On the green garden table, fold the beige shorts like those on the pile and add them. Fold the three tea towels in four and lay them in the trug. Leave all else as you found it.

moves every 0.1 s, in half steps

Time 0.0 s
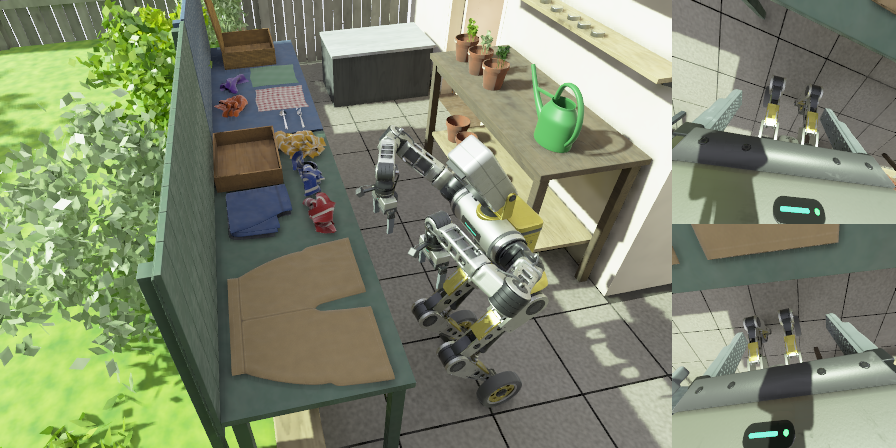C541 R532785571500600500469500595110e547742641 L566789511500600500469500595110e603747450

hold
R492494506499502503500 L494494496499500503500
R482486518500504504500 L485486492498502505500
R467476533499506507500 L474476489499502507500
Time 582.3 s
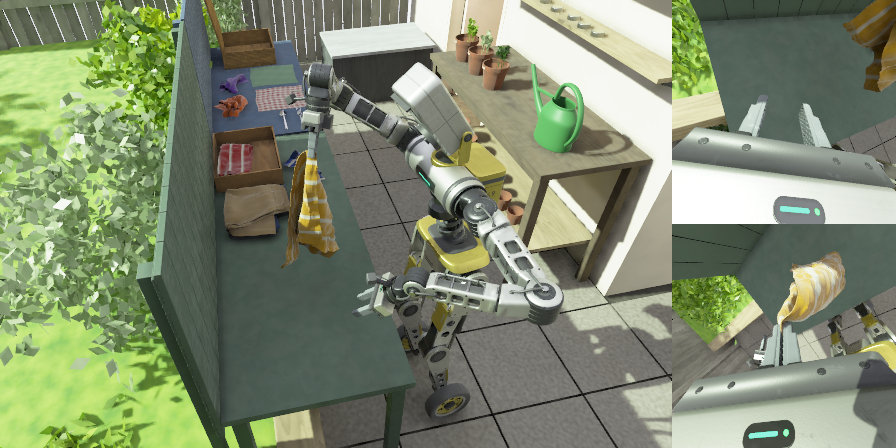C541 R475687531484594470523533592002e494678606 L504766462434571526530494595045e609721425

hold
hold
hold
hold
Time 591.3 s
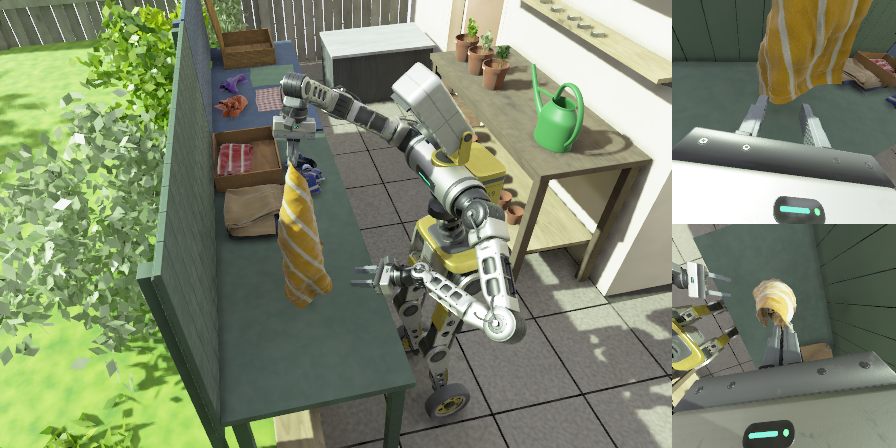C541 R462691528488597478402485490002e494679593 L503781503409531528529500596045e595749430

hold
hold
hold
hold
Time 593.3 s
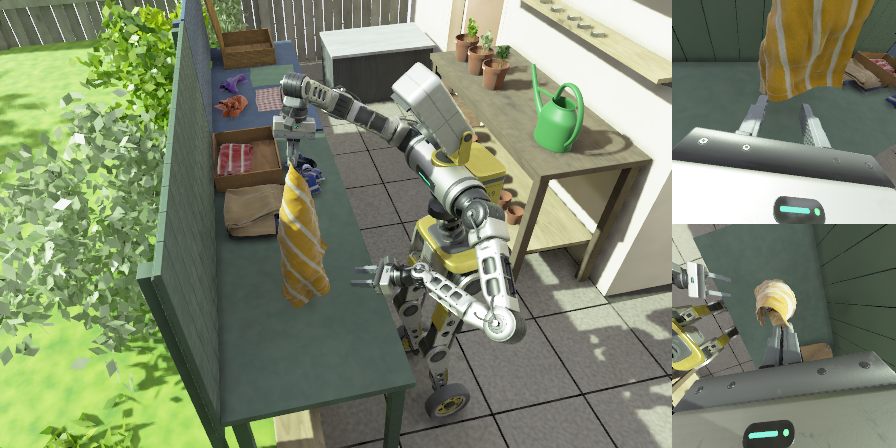C541 R462691528488597478402485490002e494679593 L503781503409531528529500596045e595749430

hold
hold
hold
hold
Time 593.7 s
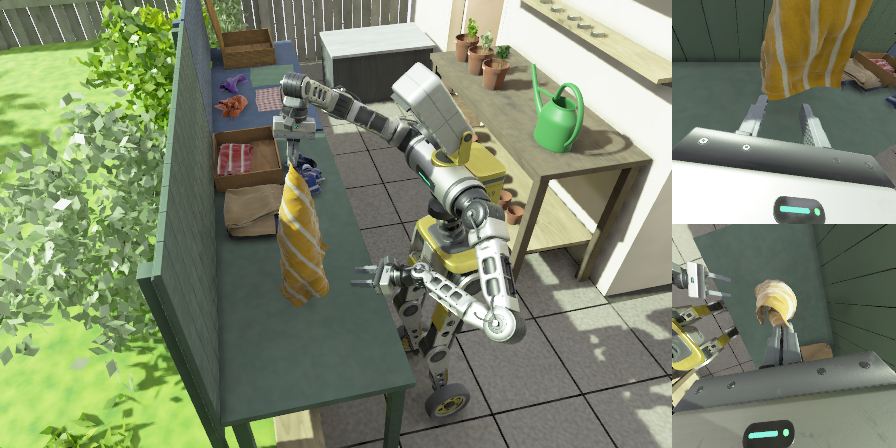C541 R462691528488597478402485490002e494679593 L503781503409531528529500596045e595749430

hold
hold
hold
R500500500500504500500
R500500500500508500500
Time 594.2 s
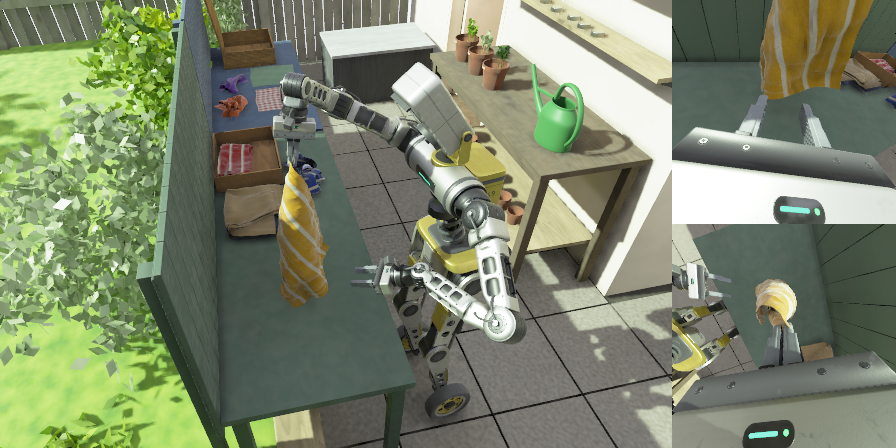C541 R462691528487597478401485492002e494679593 L503781503409531528529500596045e595749430

R500500500499514498500
R500500500499518498500
R501500502499520498500
R501500502499520498500
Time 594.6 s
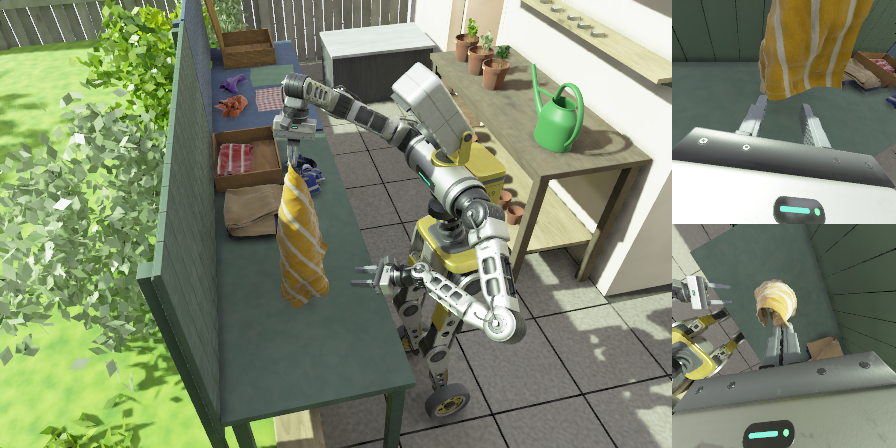C541 R462691528486597479401486505002e494679593 L503781503409531528529500596045e595749430

R501502502499520498500
R500502500499518498500
R500500500499520498500
R500500500499520498500
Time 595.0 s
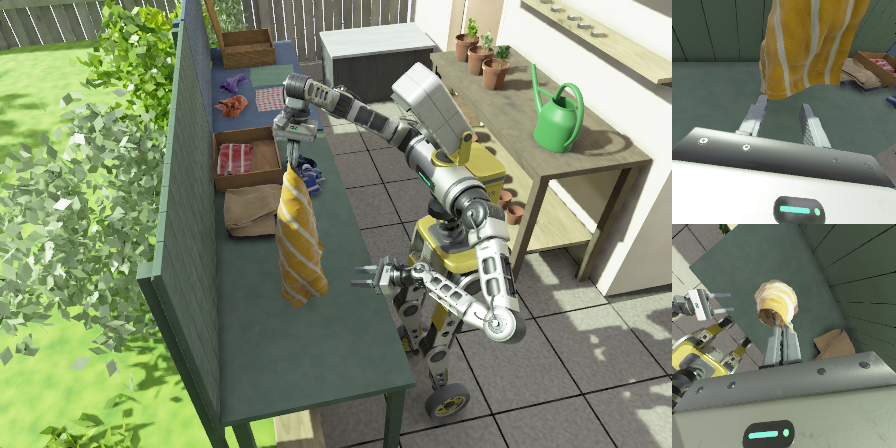C541 R462691528484597481403488520002e494679593 L503781503409531528529500596045e595749430

R501502502499520498500e505492502
R501502502499520498500
R501500502499520498500
R500500500499520498500e505490502
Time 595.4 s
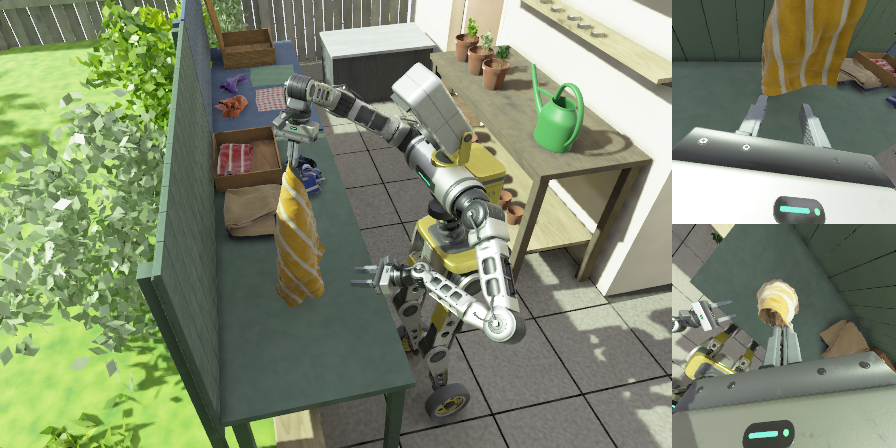C541 R462692528483597483407489534002e495677593 L503781503409531528529500596045e595750430

R500500500499520498500
R501500502499520498500e508490503
R501502502499520498500
R501500502499520498500
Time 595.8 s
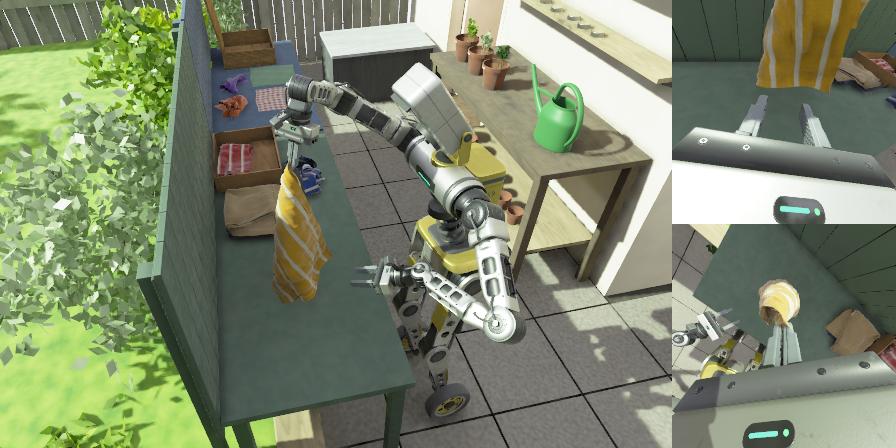C541 R462692528481597485413491548002e497675594 L503781503409531528529500596045e595750430

R500500500499520498500
R498502501499520498500
R501502502499520498500
R501502502499520498500
